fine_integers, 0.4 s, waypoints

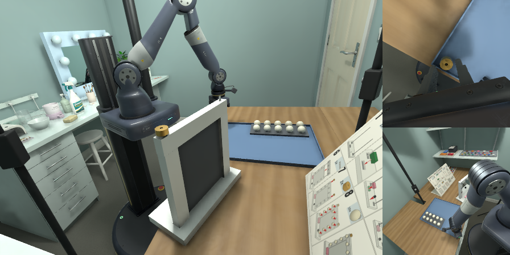R 267 337 43, 0 0 -100, 96 -27 0, 38. Base. Camera 843 -413 454, -66 62 -43, 72 68 -12
26714,33723,4291,-25015,-18994,7,3787,0,0,0

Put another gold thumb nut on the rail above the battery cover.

26794,33698,2921,-25011,-18991,-17,3787,12,-2,-1
